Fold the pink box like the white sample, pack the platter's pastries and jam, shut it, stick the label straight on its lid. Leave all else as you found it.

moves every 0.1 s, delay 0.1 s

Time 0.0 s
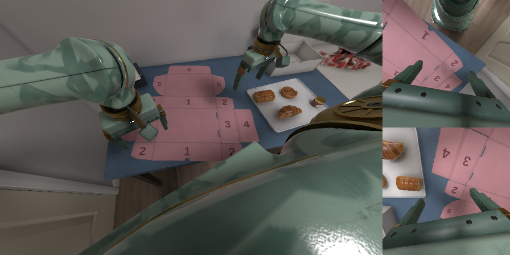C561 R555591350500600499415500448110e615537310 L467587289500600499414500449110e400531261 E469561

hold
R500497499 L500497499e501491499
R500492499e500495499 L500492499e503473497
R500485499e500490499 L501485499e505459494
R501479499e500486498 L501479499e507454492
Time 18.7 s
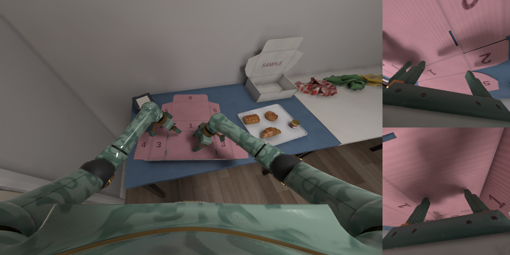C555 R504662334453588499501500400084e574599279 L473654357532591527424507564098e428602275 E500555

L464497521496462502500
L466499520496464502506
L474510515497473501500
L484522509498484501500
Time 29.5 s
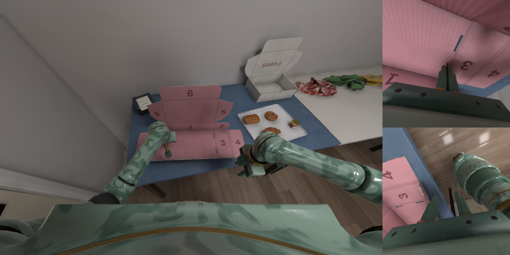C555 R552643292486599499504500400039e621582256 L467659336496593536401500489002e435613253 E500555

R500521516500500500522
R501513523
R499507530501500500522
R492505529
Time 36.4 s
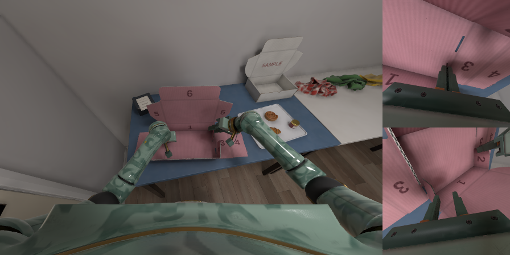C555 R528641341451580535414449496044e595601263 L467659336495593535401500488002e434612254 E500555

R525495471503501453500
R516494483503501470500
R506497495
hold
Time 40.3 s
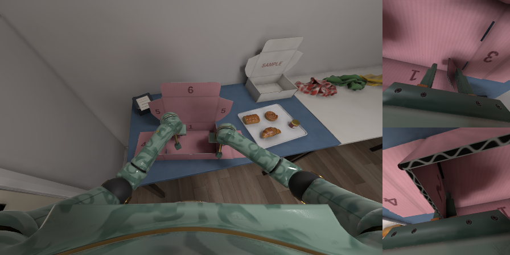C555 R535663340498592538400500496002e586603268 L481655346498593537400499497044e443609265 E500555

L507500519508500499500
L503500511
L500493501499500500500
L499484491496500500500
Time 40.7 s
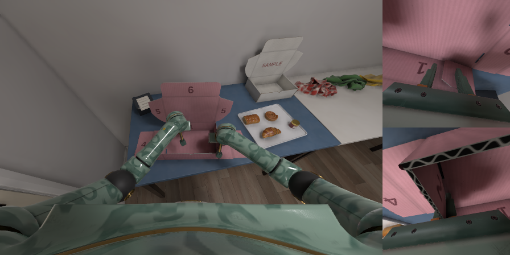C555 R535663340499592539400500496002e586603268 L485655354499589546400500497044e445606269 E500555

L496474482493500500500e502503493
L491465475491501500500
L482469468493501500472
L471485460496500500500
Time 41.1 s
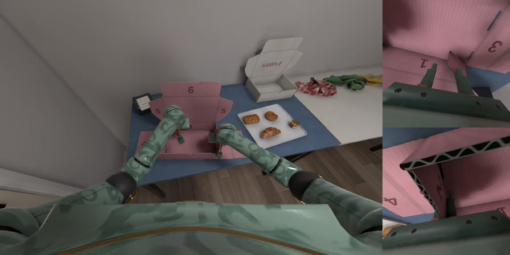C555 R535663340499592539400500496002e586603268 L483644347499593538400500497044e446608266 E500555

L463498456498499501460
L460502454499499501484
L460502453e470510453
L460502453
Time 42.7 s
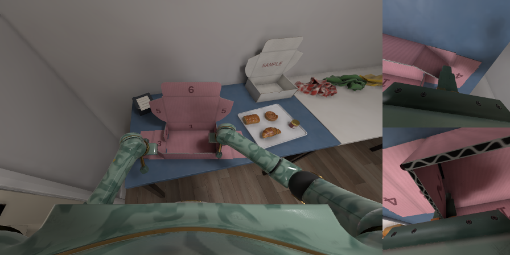C555 R535663340499592539400500497002e586603268 L451652319499595532400500497000e423614237 E500555

L541508518485500499500
L541509507485501500500
L538507495488501500500
L536506484492500499500
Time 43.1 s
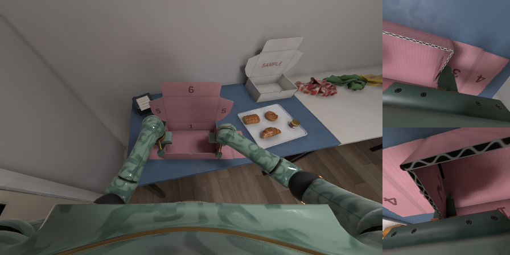C555 R535663340499592539400500497002e586603268 L466656327499599511400500497000e441613254 E500555

L529504479496500500500
L519502479
L510501484
L505500491
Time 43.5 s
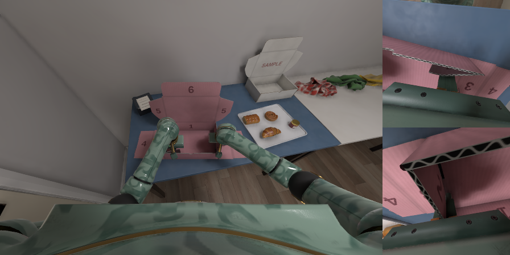C555 R535663340499592539400500497002e586603268 L478658319499600504400499498000e450613252 E500555

L514500499501500500500e497499504
L534500505502500500500e500496516
L533500520508500501500e497493524
L511501541516500503500e485493527
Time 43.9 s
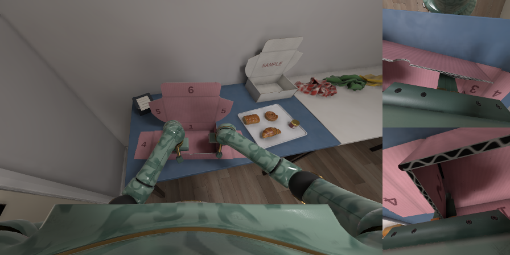C555 R535663340499592539400500496002e586603268 L486658318499600505400499498000e451612253 E500555

L482502549521500505500e471495522
L460504543522501507500
L453503530517501507500
L457501515509501504500
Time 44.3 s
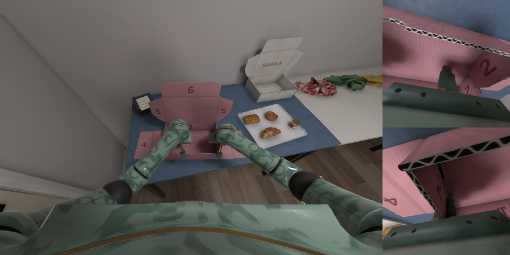C555 R535663340499592539400500496002e586603268 L482659335492595531400492497000e441610262 E500555

L469500505
L482500502
L492490500500500499500
L498473498499500497500e497500499
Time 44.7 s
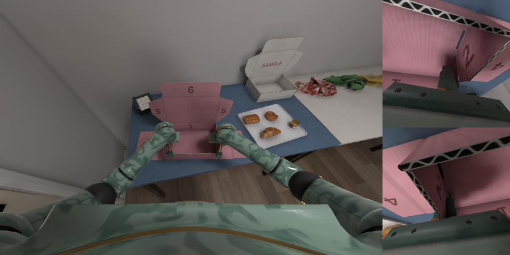C555 R535663340499592539400500496002e586603268 L468659339489592539401489497000e431610260 E500555

L501460496497500495500e501500499
L500455495496500493500e505501500
L485464495496499492510
L461483497498499494508
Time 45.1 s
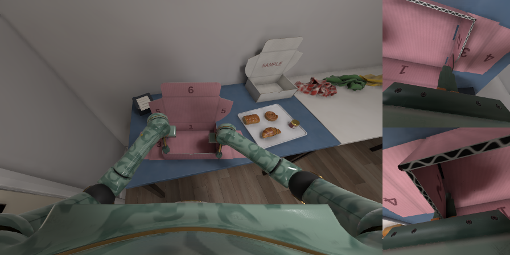C555 R535663340499592539400500496002e586603268 L468644337496593536400497498000e430610259 E500555

L445500498500500496540
L442510498500500496540
L447521500500500497540
L455534504500500498540
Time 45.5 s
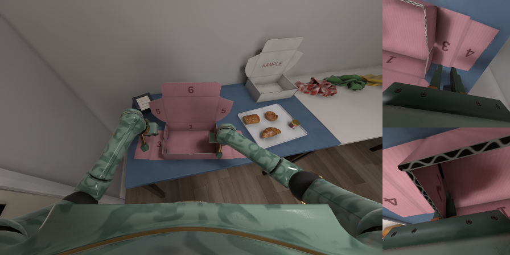C555 R535663340499592539400500496002e586603268 L448642335503594535400505497035e417609253 E500555

L468532505500500499540
L485517502500500499535
hold
hold
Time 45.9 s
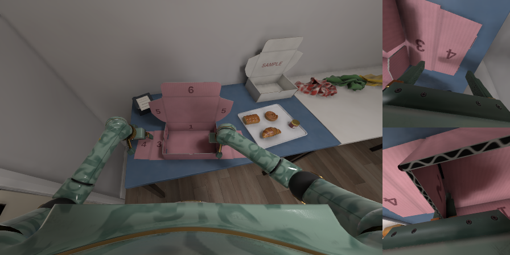C555 R535663340499592539400500496002e586603268 L434653336506594535400507498110e408607249 E500555

hold
L500500501
hold
L501499501
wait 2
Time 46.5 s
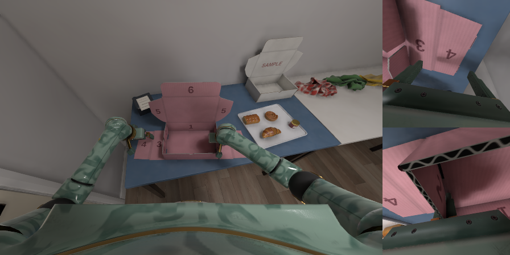C555 R535663340499592539400500496002e586603268 L434653336506594535400507497110e408607249 E500555

hold
L502512501
L502522502
L501522501
L501516500
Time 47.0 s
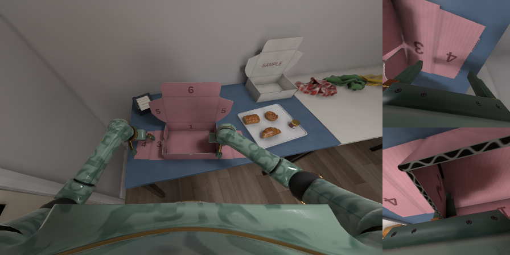C555 R535663340499592539400500496002e586603268 L434657336506594534400507497110e409607249 E500555

L500514500
L500512500
L500507500
hold
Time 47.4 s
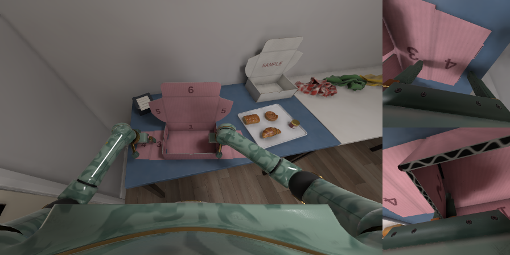C555 R535663340499592539400500496002e586603268 L434663337505594535400507497109e410608249 E500555

hold
L502504500499501500500
L505502500
L511501501
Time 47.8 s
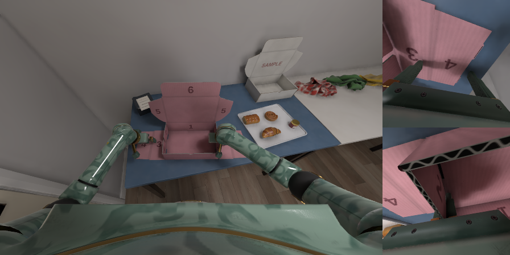C555 R535663340499592539400500496002e586603268 L434663337503594535400504498110e411608249 E500555

L516501501500500499500
L514500501
hold
L507497501
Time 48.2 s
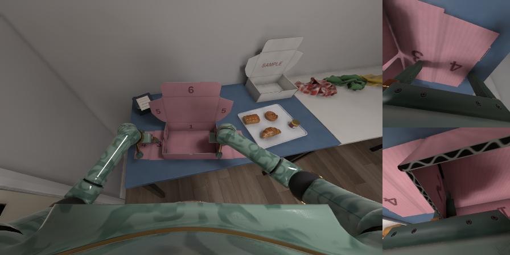C555 R535663340499592539400500496002e586603268 L438663336502594534400503498110e413609250 E500555

L507493501
L508488501
L509484501
L511482500
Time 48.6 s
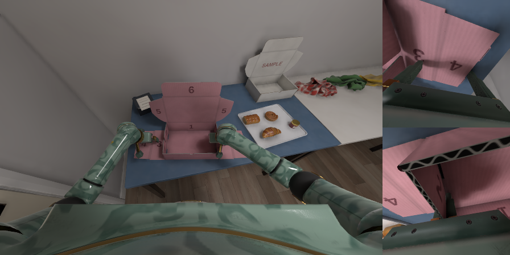C555 R536663340499592539400500496002e587603268 L438661337502594534400503498110e413609250 E500555

L514481501
L517480501
L516483501
L502500500
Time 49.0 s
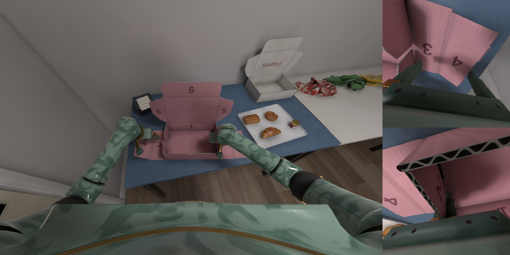C555 R536663340499592539400500497002e587603268 L441653337501594535400502497110e415609251 E500555

L486517500500501495500
L483524500500501487500
L488519501500500480500
L493510501500500485500
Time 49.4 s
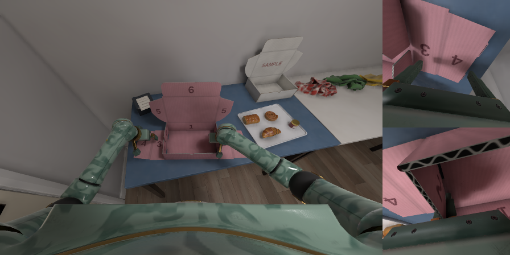C555 R535663340499592539400500496002e586603268 L438657336510593534401511499110e411608249 E500555

hold
hold
hold
L505499501500499496500
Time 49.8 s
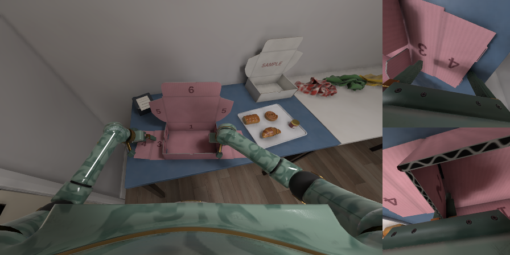C555 R535663340499592539400500496002e586603268 L436659336522591534403524499110e408607248 E500555

L509497501500500493500
L510487500500500494500
L510478500500500498494
L514476501500500503500
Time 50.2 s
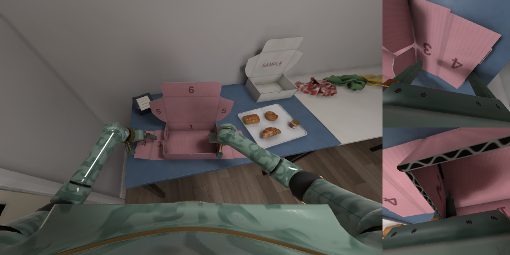C555 R536663340499592539400500496002e587603268 L438657337527590535405530498110e408607247 E500555

L517480501500501507487
L517485501500500510500
L515492501500500512470
L508502501499500515500
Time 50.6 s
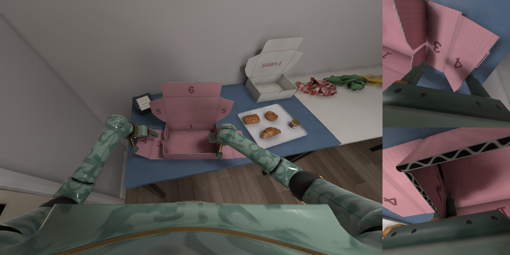C555 R536663340499592539400500496002e586603268 L443648337518592535402520498092e409607250 E500555

L500510501499500516500
L498509501500500511500
hold
hold
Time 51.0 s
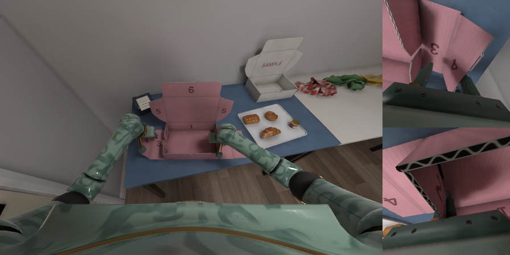C555 R535663340499592539400500496002e586603268 L444650337500594534400500498063e414608254 E500555

L501501500500500500460
L501501500500500500460
L501501500500500500460
L500501501500500500469
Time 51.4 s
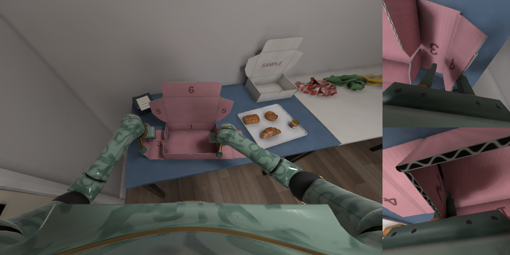C555 R536663340499592539400500496002e586603268 L444650337499594534400500498030e414608254 E500555

L500500501
L501500501
L502498501
L508489501
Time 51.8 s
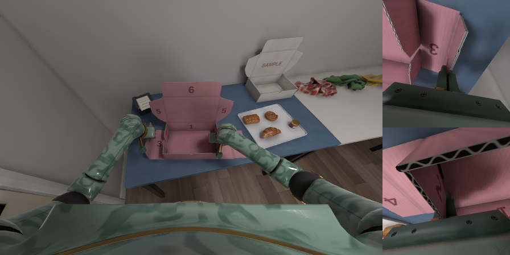C555 R535663340499592539400500496002e586603268 L444650337499594534400500499002e414608254 E500555

L515479501
L522475501
L525478501
L520488501
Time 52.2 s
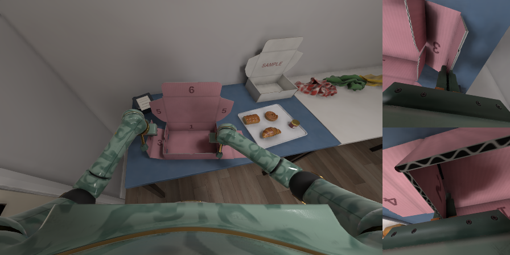C555 R536663340499592539400500497002e587603268 L448643337496594534400497498002e418609257 E500555

L512498501501500496500
hold
hold
L517498502
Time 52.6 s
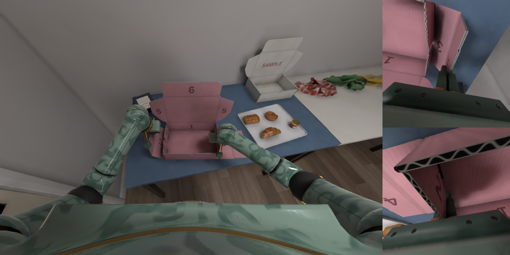C555 R536663340499592539400500496002e587603268 L452639337496594534400496498002e422609258 E500555

L527494502
L531495502
L527498502501501494537
L508489502501501485500
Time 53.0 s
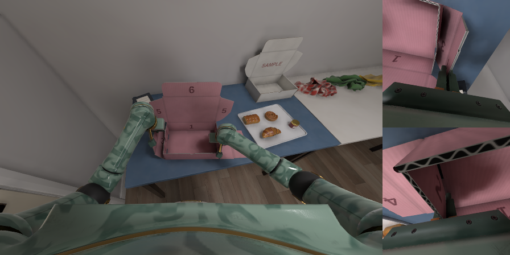C555 R536663340499592539400500497002e586603268 L458635337495594534400495498003e427609261 E500555

L485477502501500477540
L467473500501500470512
L459484499501500466500
L452500500501500466500e469498473
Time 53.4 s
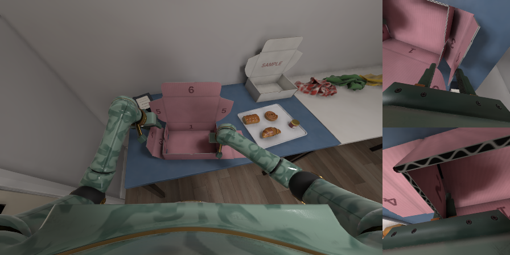C555 R535663340499592539400500497002e586603268 L454627337522591534403524499050e421609258 E500555

L448514501501500470500e480499477
L451528501501500478500e490499485
L461536500500500486500e497500494
L483536500500500491500e507503499
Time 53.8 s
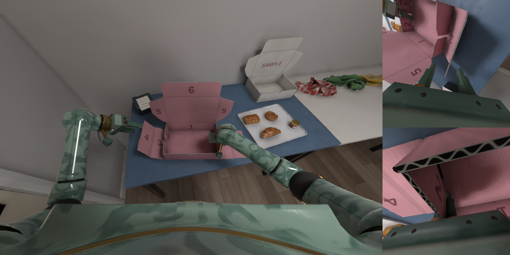C555 R535663340499592539400500497002e586603268 L433632337559573535422563499050e411608248 E500555

L506531500500500493506
L528523500500500492500
L542515501500500490507
L546504501500500490500
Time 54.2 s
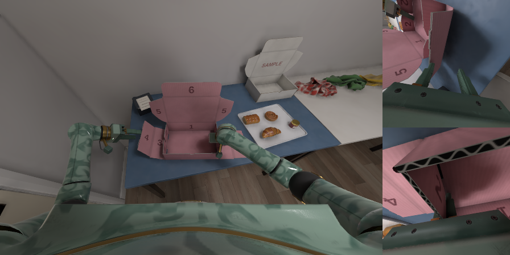C555 R535663340499592539400500497002e586603268 L433645337568564535432573499056e416610248 E500555

L544496501500500490510e525506498
L542491501e525506498
L540490501499500498506e522505497
L536489501
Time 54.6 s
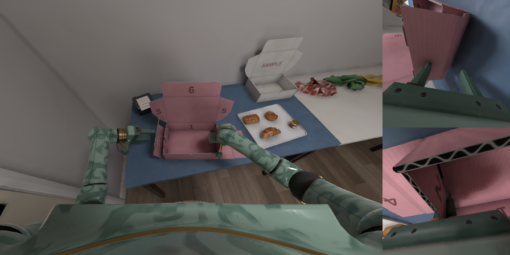C555 R535663340499592539400500497002e586603268 L452644337576554536442581500068e426613248 E500555

L532489501
L527493501
L524498501500500502494
L517505500500500514500e514501500
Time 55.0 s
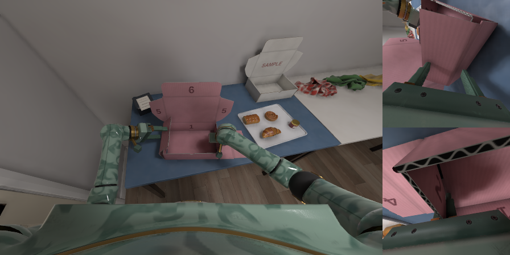C555 R535663340499592539400500497002e586603268 L466640337576554535442582499074e433614247 E500555

L510509500499500528490e513500502
L505511501499500537500e513499507
L505513501499500540491e516498510
L501515501499500538500e516498510
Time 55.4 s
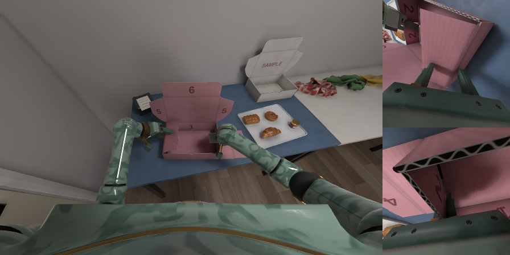C555 R536663340499592539400500497002e586603268 L471642337552578535417556498059e438614248 E500555

L501516501499501533492
L498517501499501524500
L498518500499500516492
L497519500499500510500
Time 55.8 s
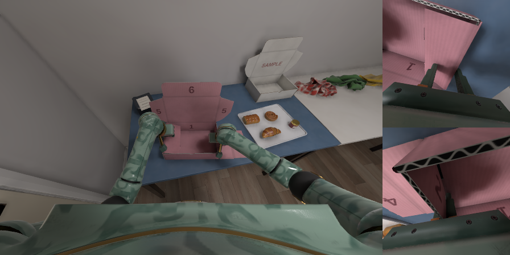C555 R535663340499592539400500497002e586603268 L470648338509593535401511498043e444613252 E500555

L498520500499501507500
L498524500499500512500
L499525500499500518500
L501518500499500513500
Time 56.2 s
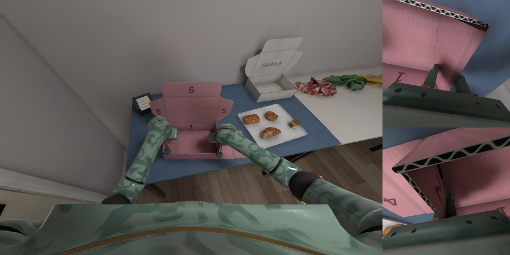C555 R535663340499592539400500497002e586603268 L469655338494594534400494498037e445613253 E500555

L503510499499500504461
L501508499
L499506499500500499500
L498506499500500496500
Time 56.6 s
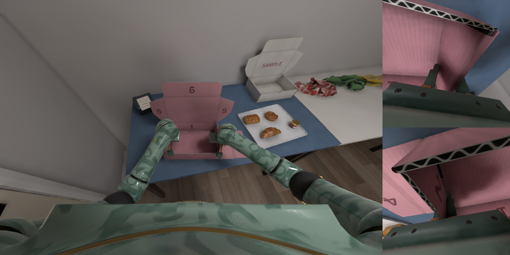C555 R536663340499592539400500497002e587603268 L468657338484593534401484498033e446612255 E500555

L498506499499500492500
L499506499499499489500
L498505500500499490500
L497505500500499495500
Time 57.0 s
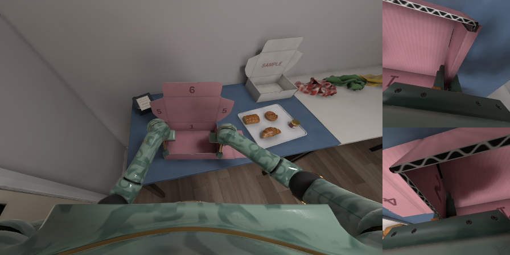C555 R536663340499592539400500497002e586603268 L466657338499594535400499499009e442613252 E500555

hold
hold
hold
L499510500499500499510
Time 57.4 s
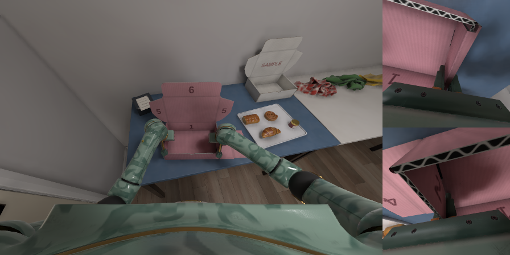C555 R535663340499592539400500497002e586603268 L466657338500594535400501499009e441613252 E500555

L501515500499500501505
L501520501
L500519500500500500500
L499514500500500506500
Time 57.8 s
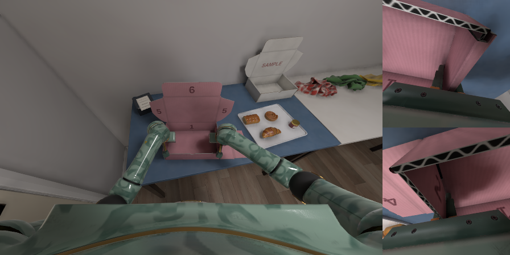C555 R536663340499592539400500497002e586603268 L467662337499594534400499499014e441613252 E500555

L499513499500500510486
L500512500501500502500
L502512500501499494500e489501497
L501512500501499495500
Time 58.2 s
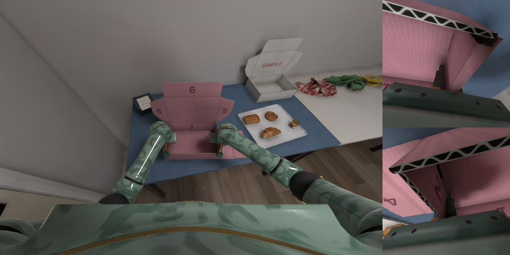C555 R536663340499592539400500497002e586603268 L466663338495594533400496499011e442613253 E500555

L501512500501500500505
L501512500501500507500
L500512500501500511495
L503511501502500503486
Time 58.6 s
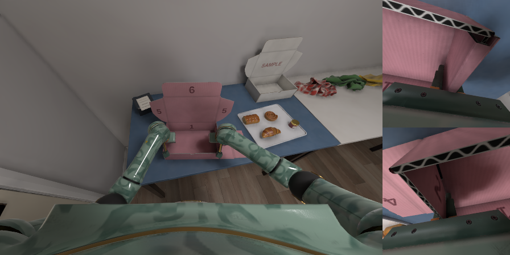C555 R536663340499592539400500497002e586603268 L466663338496594532400496499014e441613254 E500555

L502512501502499494500
L502512501502499495500
L501512501502499499500
hold
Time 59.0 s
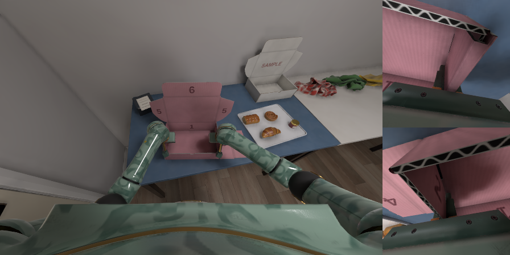C555 R536663340499592539400500497002e586603268 L466663338499595533400500499009e440613253 E500555

hold
R502502498500501500540 L501510501
R504494496500502500540 L501508501
R504476494500501500535e511496498
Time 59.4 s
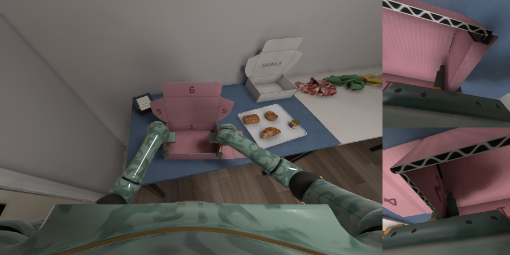C555 R536663339500592539400500498026e586603268 L466663337499594533400499499009e440613253 E500555

R501458494e512494501 L500507500
R501450494e509494503
R504452495499500500503e509494504
R523469498499500502500
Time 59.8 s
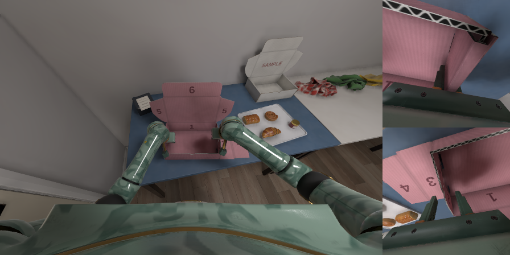C555 R537645336499592539400500498047e591601267 L466663337499594533400500499009e440613252 E500555

R543490500498500503531
R553506501497500503500
R551516502496500504533
R544528504
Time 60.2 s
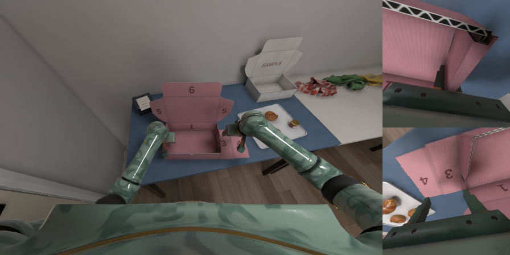C555 R554642336495593536400496498092e603596264 L466663337499594533400500499009e440613252 E500555

R536535505499500502500
R522524504
hold
R500501501 L500507500
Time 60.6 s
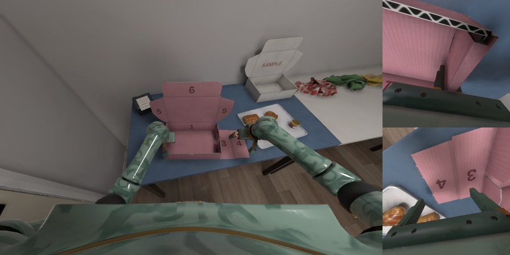C555 R567653337492594534400493498109e609593258 L466663337499594533400500499009e440613252 E500555

hold
R500503500
R502512500499501500500
R504522500
